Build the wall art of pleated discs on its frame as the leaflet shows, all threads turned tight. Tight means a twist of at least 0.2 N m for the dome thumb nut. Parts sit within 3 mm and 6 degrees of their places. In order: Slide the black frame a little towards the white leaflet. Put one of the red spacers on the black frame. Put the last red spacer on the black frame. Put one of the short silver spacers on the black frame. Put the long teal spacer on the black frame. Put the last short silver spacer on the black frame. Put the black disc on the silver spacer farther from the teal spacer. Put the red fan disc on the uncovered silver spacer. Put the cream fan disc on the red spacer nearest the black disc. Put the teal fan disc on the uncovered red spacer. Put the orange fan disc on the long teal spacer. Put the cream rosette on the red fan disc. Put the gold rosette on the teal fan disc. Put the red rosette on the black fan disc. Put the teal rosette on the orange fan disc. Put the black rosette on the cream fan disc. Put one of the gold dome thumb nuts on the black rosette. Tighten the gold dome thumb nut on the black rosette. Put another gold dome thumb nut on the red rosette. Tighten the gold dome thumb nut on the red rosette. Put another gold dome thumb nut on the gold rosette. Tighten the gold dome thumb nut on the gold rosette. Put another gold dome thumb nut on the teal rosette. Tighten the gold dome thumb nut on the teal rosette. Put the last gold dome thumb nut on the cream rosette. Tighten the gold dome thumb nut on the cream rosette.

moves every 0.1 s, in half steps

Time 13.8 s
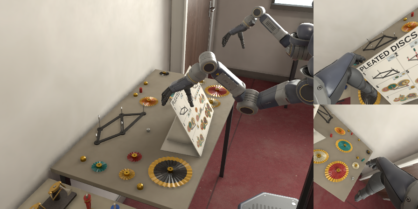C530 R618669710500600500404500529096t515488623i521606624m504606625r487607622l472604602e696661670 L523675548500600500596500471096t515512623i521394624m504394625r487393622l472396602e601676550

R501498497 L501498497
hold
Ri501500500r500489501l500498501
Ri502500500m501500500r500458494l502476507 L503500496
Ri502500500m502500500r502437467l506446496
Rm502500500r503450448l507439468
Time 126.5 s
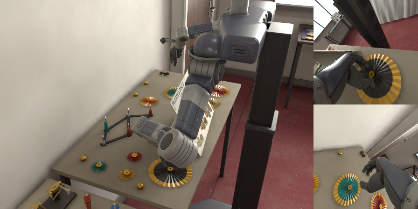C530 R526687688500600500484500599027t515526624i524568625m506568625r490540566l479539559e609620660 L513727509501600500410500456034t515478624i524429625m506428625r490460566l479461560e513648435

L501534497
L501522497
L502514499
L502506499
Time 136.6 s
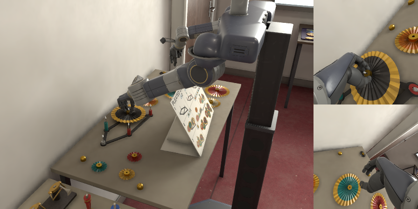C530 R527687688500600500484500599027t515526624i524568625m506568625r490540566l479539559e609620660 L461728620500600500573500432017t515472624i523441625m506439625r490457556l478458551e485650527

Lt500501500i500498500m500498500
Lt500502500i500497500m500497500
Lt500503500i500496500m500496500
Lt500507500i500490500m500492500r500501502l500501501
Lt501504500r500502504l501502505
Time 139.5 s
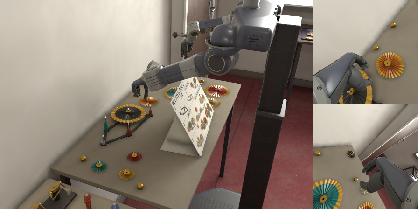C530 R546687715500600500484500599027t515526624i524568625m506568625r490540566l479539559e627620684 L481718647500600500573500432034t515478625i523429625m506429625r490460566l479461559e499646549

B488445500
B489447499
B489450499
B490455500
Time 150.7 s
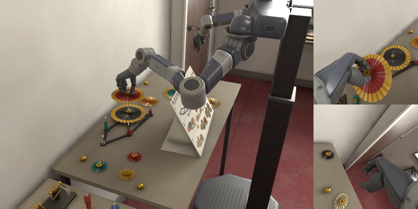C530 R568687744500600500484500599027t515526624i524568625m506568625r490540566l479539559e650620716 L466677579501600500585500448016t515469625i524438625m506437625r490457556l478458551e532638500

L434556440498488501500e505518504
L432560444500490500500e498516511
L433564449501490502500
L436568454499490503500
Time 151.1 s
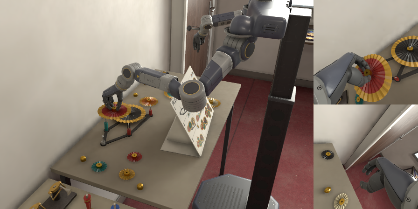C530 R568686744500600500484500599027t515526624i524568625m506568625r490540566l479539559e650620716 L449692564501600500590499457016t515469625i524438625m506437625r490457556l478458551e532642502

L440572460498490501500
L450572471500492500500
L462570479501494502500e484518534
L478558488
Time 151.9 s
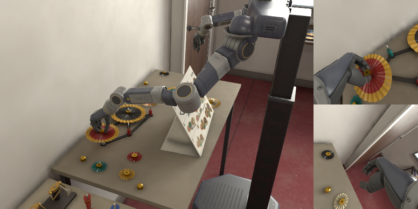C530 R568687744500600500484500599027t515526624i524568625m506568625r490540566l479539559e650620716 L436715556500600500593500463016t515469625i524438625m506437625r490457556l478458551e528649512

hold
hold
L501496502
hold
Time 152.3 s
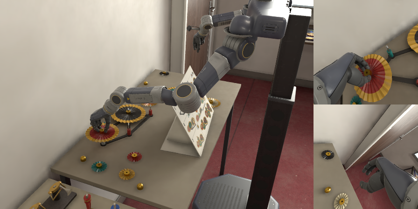C530 R568687744500600500484500599027t515526624i524568625m506568625r490540566l479539559e650620716 L436715557500600500593500463016t515469625i524438625m506437625r490457556l478458551e528648512

Lt502487496m501507498
hold
hold
L503500501
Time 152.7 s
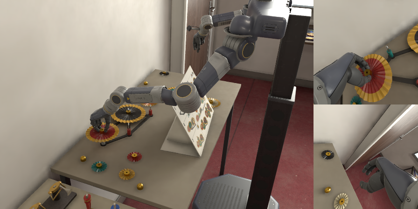C530 R568687744500600500484500599027t515526624i524568625m506568625r490540566l479539559e650620716 L436715557500600500593500463017t515469625i524438625m507437625r490457556l478458551e528648512

L501504502
L501508502
L503508501
L503508501
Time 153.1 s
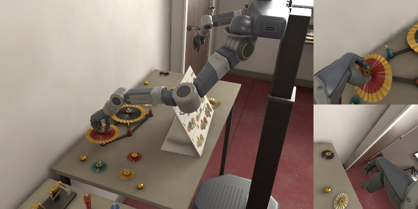C530 R568687744500600500484500599027t515526624i524568625m506568625r490540566l479539559e650620716 L436717557500600500593500463017t515469624i524438625m507437625r490457556l478458551e528649513

L502508499
L502508499
L503506501
L503506501
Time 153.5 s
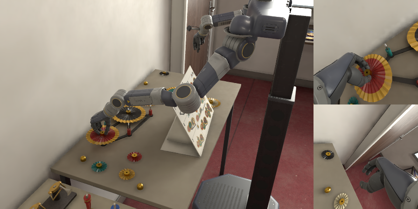C530 R568687744500600500484500599027t515526624i524568625m506568625r490540566l479539559e650620716 L435719557500600500593500463016t515469624i524438625m507437625r490457556l478458551e528650514

L502508499
L502508499
L502508499
L503508501
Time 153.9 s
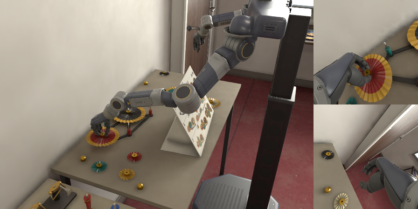C530 R568687744500600500484500599027t515526624i524568625m506568625r490540566l479539559e650620716 L435721557500600500593500463017t515469624i524438625m507437625r490457556l478458551e528651515

L503508501
L502508499
L503508498
L503508501
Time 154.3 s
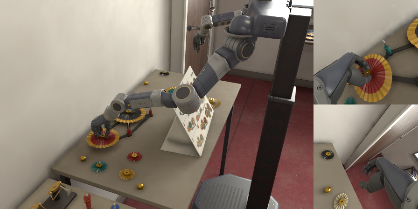C530 R568687744500600500484500599027t515526624i524568625m506568625r490540566l479539559e650620716 L435724557500600500593500463017t515469624i524438625m507437625r490457556l478458551e528652516

L502510499
L502510499
L502508499
L503506501
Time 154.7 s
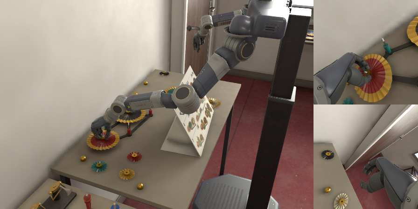C530 R568687744500600500484500599027t515526624i524568625m506568625r490540566l479539559e650620716 L435726557500600500593500463017t515469624i524438625m507437625r490457556l478458551e528653517

L503508498
L503508498t503487496m499507497
L503506501
hold
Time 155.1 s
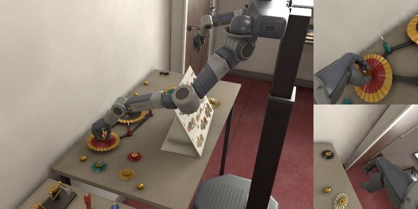C530 R568687744500600500484500599027t515526624i524568625m506568625r490540566l479539559e650620716 L435728557500600500593500463016t516469624i524438625m506437625r490457556l478458551e528654518

hold
R504482495500496500500t500497500i500503500m500503500 Lt501489497i499506498m500505498
R503466491500492500500t500496500i500504500m500504500 Lt500496499i499502499m500502499
R504466481500482500500i500503500 Lt500501500i500499500m500499500
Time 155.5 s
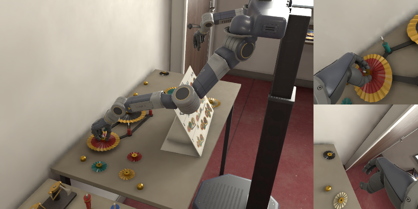C530 R568682743500600500479500598033t515523624i524571625m506571625r490540566l479539559e651618716 L436728557500600500593500463018t516470625i524437625m507437625r490457556l478458551e528654518

R506472472500474500500 L502496499t500502500i500498500m500498500
R507480467501468502500e532480486 L502482499t500503500i500497500m500497500e497490492
R507488464501466502500 L503464498501498502500t500504500i500496500m500496500e500484481
R509494463500464500500 L506444494501496502500t500506500i500493500m500494500r500501502l500501501e503480472
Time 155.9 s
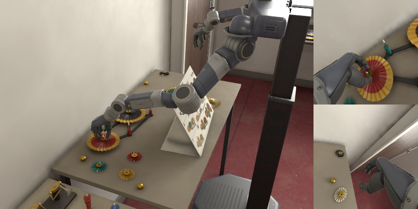C530 R569679736500600500456500590035t515522624i524571625m506572625r490540566l479539559e658614713 L436723557500600500593500463026t516474625i524433625m507433625r490457556l478459551e528652515

R509498463500464500500 L512432490500492500500t499505500r500502506l501502505
R506502462500464500500 L525434476500482500500r500502504l500501504
R506504462498464501500 L539442465500472500500r500502507l500501503
R506504462498464501500 L546448460500466500500l500500502
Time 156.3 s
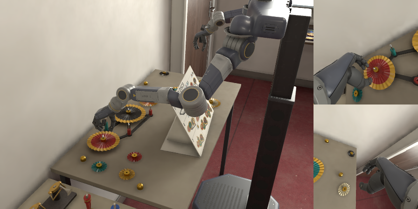C530 R570679728500600500433500574035t515522624i524571625m506572625r490540566l479539559e665612709 L442709551499600500598501479034t515478625i524429625m507429625r490460563l478460555e533649506

R507504464500464500500 L546452460500466500500r500501505
R507508464500464500500e516480487 L544456461502466499500r500500502l501500502e532498469
R507510464500464500500 L544460461501466497500e530496473
R507510464500464500500 L543462460499466498500l500500502e529500479
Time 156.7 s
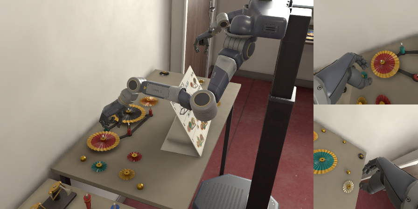C530 R571681720500600500415500553035t515522624i524571625m506572625r490540566l479539559e669608706 L451700543499600500600501505034t515478625i524429625m507429625r490460566l479461557e542649498

R507510464500462500500 L544462461500466500500e528502481
R506512462498462501500 L546462460502466499500l500500502
R507512464498464501500 L546464460501466497500
R507512464500464500500 L544468461499466498500
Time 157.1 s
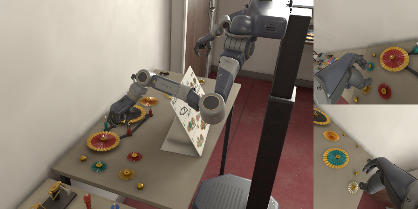C530 R572684712500600500404500527035t515522624i524571625m506572625r490540566l479539559e670603704 L461691534499600500595501531034t515478625i524429625m507429625r490460566l479461559e549650494

R507514464500464500500 L544470461499468498500
R506514462500464500500 L541474464502470499500e518498488
R507514464500464500500 L536480467500472500500e515496490
R507514464500464500500 L528490474499480498500
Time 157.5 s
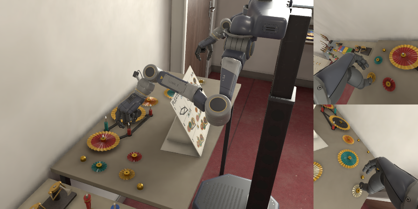C530 R574687704500600500400500500035t515522624i524571625m506572625r490540566l479539559e670602705 L469686527499600500586501551034t515478625i524429625m507429625r490460566l479461560e554650492

R507516464500464500500 L521498484499486498500
R506516462500462500500
R506516462500462500500e499534503 L503500498500498500500
R507516464500462500500e499532506 L502500499
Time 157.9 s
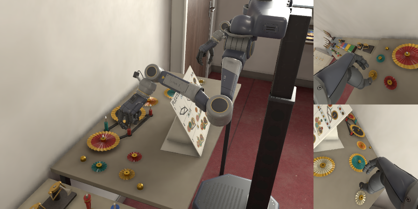C530 R575691696500600500404500472035t515522624i524571625m506572625r490540566l479539559e671609705 L471686525499600500583501555034t515478625i524429625m507429625r490460566l479461560e555651492

R507518464500464500500e492530506
R507518464500464500500e488528508
R506518462500464500500e487528509
R506518462500464500500e485526510
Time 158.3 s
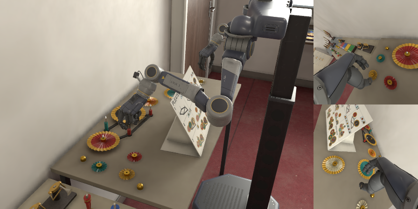C530 R576695689500600500414500450035t515522624i524571625m506572625r490540566l479539559e669616706 L471687525499600500583501555034t515478625i524429625m507429625r490460566l479461560e555651492

R507518464500464500500e482520512
R507520464500464500500e480520513
R507518464500464500500e476520514
R507518464500464500500e474518515
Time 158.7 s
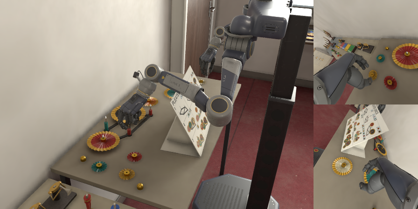C530 R577699680500600500434500425035t515522624i524571625m506572625r490540566l479539559e664620709 L471687525499600500583501555034t515478625i524429625m507429625r490460566l479461560e555651492

R507520464500464500500e469520515
R506520462500464500500e465520516
R507522464500464500500e463516517
R507522464500464500500e461516516
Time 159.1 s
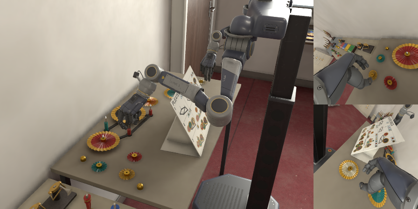C530 R578704672500600500457500410035t515522624i524571625m506572625r490540566l479539559e657624712 L471687525499600500583501555034t515478625i524429625m507429625r490460566l479461560e555651492

R507522464500464500500e459518515
R507522464500464500500e457518514
R506524462500464500500e454520514
R508526461500464500500e450522511
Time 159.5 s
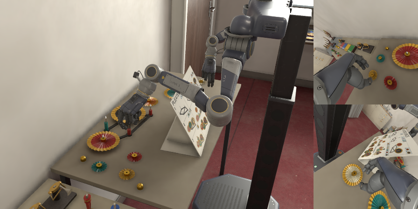C530 R580710664500600500483500401035t515522624i524571625m506572625r490540566l479539559e647628715 L471687525499600500583501555034t515478625i524429625m507429625r490460566l479461560e555651492

R507526464500464500500e449522510
R507524467500466500500e451518509
R507524471500470500500e453518505
R506524477500478500500e465518501
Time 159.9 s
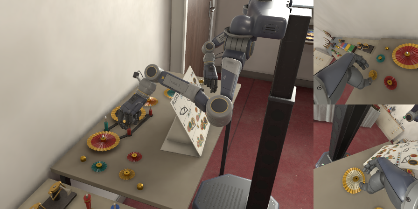C530 R581715657500600500508500400035t515522624i524571625m506572625r490540566l479539559e637632717 L471687525499600500583501555034t515478625i524429625m507429625r490460566l479461560e555651492

R503520483498486501500e476514499
R503512493498492501500
hold
R502500499
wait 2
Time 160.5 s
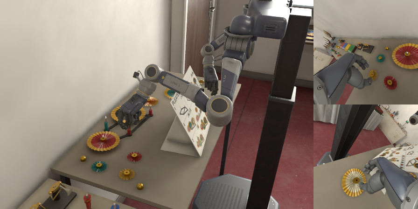C530 R581718655500600499513499401035t515522624i524571625m506572625r490540566l479539559e633634717 L471687525499600500583501555034t515478625i524429625m507429625r490460566l479461560e555651492

hold
R501500502
R502500503
hold
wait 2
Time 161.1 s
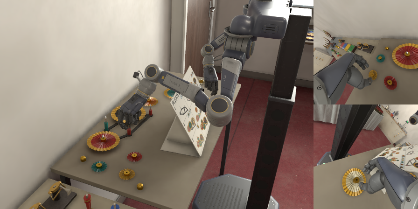C530 R581718655500600499513499401035t515522624i524571625m506572625r490540566l479539559e633634717 L471687525499600500583501555034t515478625i524429625m507429625r490460566l479461560e555651492

R500512500
R500528500503500501500
R502542499
R502552499
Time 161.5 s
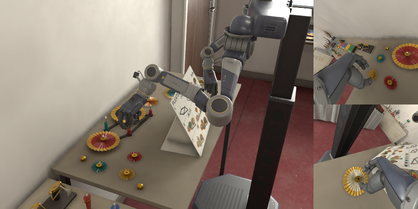C530 R581723656500600501513501401035t515522624i524571625m506572625r490540566l479539559e632638716 L471687525499600500583501555034t515478625i524429625m507429625r490460566l479461560e555651492

R502546499
R502534499
R503522501
R503514501
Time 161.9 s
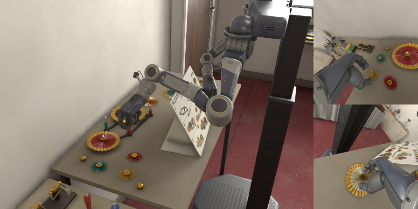C530 R581732655500600500513500401035t515522624i524571625m506572625r490540566l479539560e631643714 L471687525499600500583501555034t515478625i524429625m507429625r490460566l479461560e555651492

R502508499
hold
hold
hold
Rt500506500i500495500m500495500
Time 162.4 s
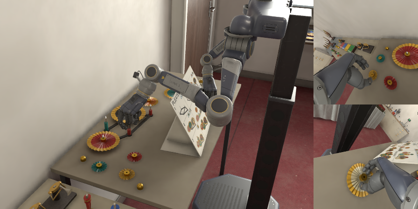C530 R581733655500600501513501401034t515522624i524571625m506572625r490540566l479539559e631643713 L471687525499600500583501555034t515478625i524429625m507429625r490460566l479461560e555651492

hold
Rt500506500i500495500m500495500
Rt500505500i500495500m500495500
Rt500504500i500495500m500495500
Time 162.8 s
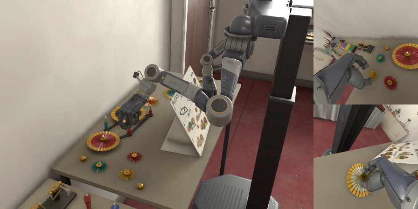C530 R581733655500600501513501401021t515529625i524565626m506565625r490540566l479539559e631643713 L471687525499600500583501555034t515478625i524429625m507429625r490460566l479461560e555651492

Rt500504500i500495500m500495500
Rt500499500i500500499m500495500
Rm500497500
Rt500508498i499496499m500498499
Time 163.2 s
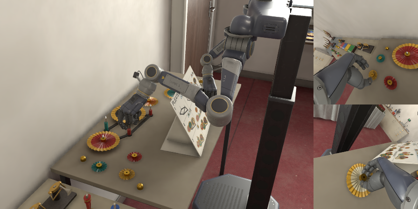C530 R581733655500600501513501401020t515528625i524564625m506561626r490540566l479539560e631643714 L471687525499600500583501555034t515478625i524429625m507429625r490460566l479461560e555651492

R501500502t501515496i499493499m500497498r500500497l500500498
Rt501511497i499494499m500498498l501500497
Rt501511497m500496498r500500497
Ri499493498r500500497l501501497
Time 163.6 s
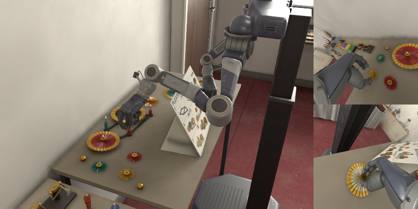C530 R581733656500600501513501401017t515530624i524563625m506561625r490540563l479539557e631643714 L471687525499600500583501555034t515478625i524429625m507429625r490460566l479461560e555651492

Rr500500497
Rt502511497r500500497l500500498
Rt502512497r500500497l500500498
Rl500500498
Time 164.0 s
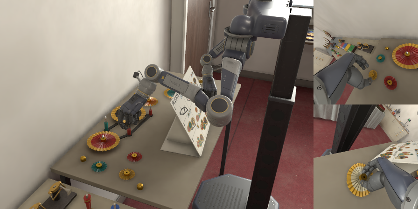C530 R581733656500600500513500401017t515530624i524563625m506561625r490540560l479540554e631643713 L471687525499600500583501555034t515478625i524429625m507429625r490460566l479461560e555651492

R501490502i499493498m500495498r500501497l500501498
R502476506i499492498l500501498e503484508
R499468524498504501500t502513497e511474509
R493468555497508499500r499501499l500501499
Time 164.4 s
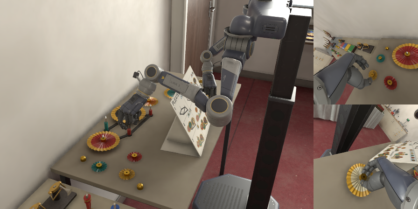C530 R580728660500600500511500401016t515531625i524563626m506561625r490541557l478541551e633640715 L471687525499600500583501555034t515478625i524429625m507429625r490460566l479461560e555651492

R485472579500510500500t502514496
R476476590500514500500t502515495i498491497m499494497r499502499
R463476589500516500500
R449474586500516500500m500494498e479486509
